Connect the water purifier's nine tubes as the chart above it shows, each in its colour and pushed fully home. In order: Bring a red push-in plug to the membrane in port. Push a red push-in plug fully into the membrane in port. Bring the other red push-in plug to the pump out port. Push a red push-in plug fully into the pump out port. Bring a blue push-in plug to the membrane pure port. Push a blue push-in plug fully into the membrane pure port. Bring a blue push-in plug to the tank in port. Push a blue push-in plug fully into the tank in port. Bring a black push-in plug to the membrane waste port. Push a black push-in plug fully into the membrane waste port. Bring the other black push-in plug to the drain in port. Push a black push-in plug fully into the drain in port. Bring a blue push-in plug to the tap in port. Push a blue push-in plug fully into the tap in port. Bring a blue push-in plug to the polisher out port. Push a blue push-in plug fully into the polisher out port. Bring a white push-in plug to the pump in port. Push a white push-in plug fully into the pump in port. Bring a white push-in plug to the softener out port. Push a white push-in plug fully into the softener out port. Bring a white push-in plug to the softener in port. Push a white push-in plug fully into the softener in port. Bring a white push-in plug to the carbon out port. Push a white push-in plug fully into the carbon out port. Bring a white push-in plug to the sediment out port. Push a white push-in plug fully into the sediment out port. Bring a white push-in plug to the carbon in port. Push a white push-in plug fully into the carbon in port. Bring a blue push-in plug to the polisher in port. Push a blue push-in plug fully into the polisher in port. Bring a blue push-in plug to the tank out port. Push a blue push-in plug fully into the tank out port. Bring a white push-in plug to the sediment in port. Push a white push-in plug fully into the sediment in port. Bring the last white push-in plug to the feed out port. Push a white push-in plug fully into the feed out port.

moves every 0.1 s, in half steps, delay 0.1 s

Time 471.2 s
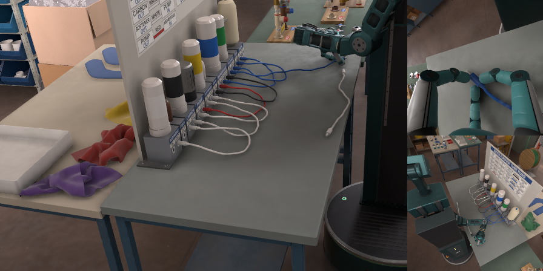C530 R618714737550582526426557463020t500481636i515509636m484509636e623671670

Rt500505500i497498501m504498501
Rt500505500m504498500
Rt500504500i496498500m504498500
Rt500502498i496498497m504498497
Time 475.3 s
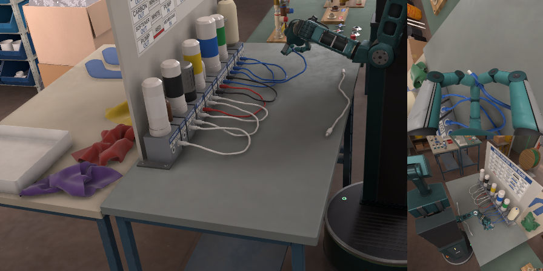C530 R568697735488579560515561423010t500490634i513508636m487508636e633676654

Rt500500502i481493483m519494484
Ri481493483m519494484 B499500500
Ri481493483m519494484 B490500501
Ri482494484m519494485 B475500504
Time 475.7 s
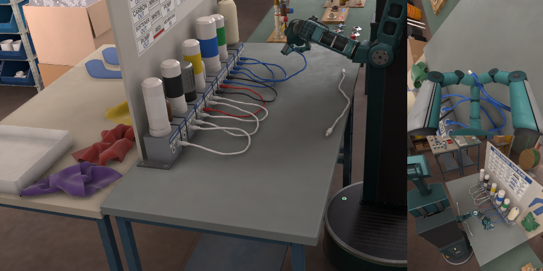C530 R568697735488579560515561423010t500490634i513507636m487507636e633676654

Ri482494484m518495485 B460500507
Rt500500501i482494484m518495485 B449500508
Ri482495484m518495485 B444500509
Rt500500501i482495485m518495486 B446499509
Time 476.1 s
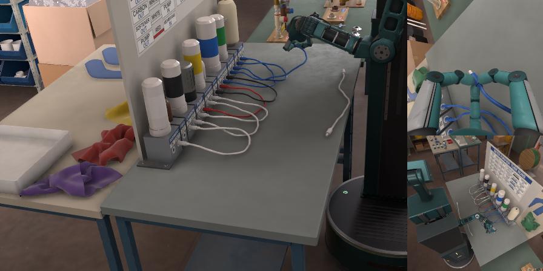C530 R572697747487579560516562423010t500490635i513507635m487507635e639676668

Ri482495485m518495485 B453499509
Ri482495485m519494485 B465500505
Ri482495485m518495485 B481500501
Ri482495485m518495486
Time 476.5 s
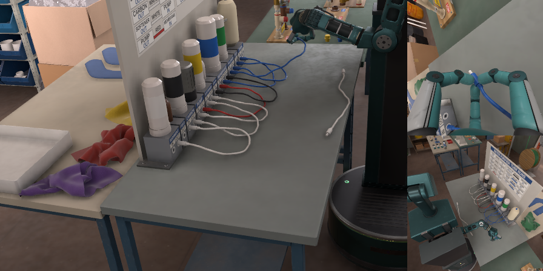C530 R577697765486579560518561423011t500489636i513507635m487507635e645676686

Ri482495485m518495486
Ri482495485m518495486
Ri482495485m518495486
Ri482495485m518495486
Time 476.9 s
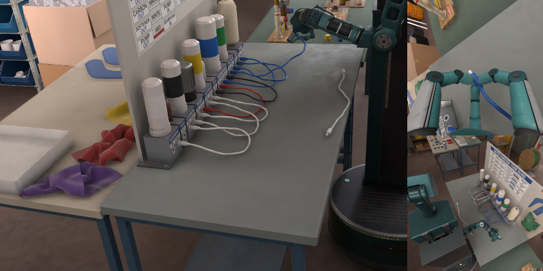C530 R577697765486579560518562423011t500488636i513507635m487507635e646676688

Rt500501499i482495485m518496486
Ri482495485m518496486
Ri482495485m518495486
Rt500502499i480494483m520494484
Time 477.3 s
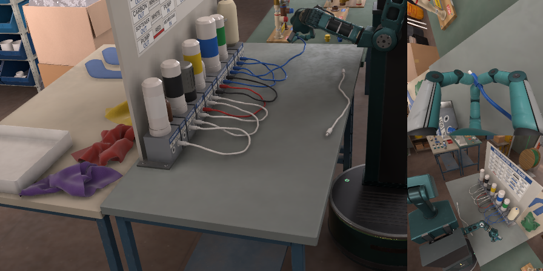C530 R578697766486579560518561423011t500488636i513507635m488507635e646676688

Rt500504498i479493481m521494483
Ri478493481m521493483
Ri479493482m520494484
Ri480494483m520494485
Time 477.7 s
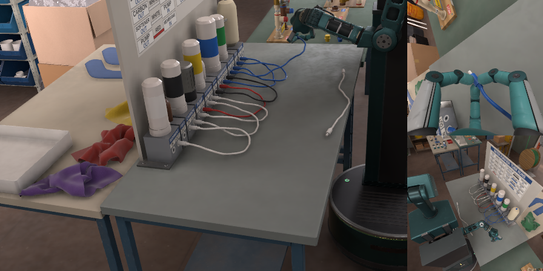C530 R578697766486579560518561423011t500488635i513507635m488507635e646676688

Ri480494483m520494485
R491502499503494502500i480494483m520495485
R478508498506488506500i480494483m520495485
R465512496509480508500i480494483m520495485
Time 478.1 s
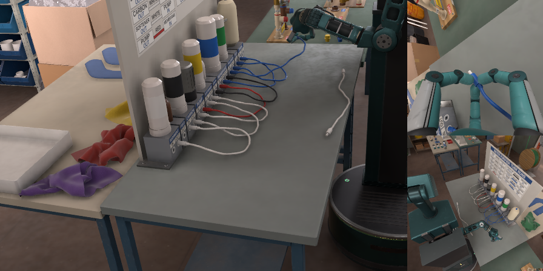C530 R577697766485578560519562424011t500488636i513507635m488507635e646676688

R453514493513474510500i480494483m520495485
R447516492513468513500i480494483m520495485
R445514491512466514500i480494483m520495485
R448508490512466514500i480494483m520495485
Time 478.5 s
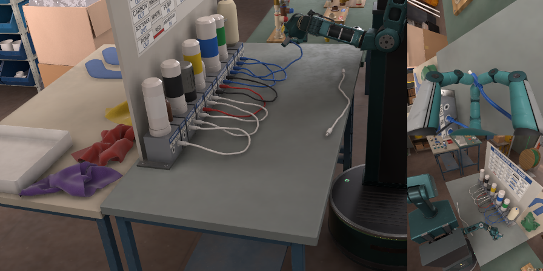C530 R567700765468572562527570434011t500488636i513507635m487507635e648677687

R452504490510466515500i480494483m520495485
R455500490507466516500i480494483m520495485
R455496490505464515500i480494483m520495485
R457496486502464513500t500503498i480494483m520495485
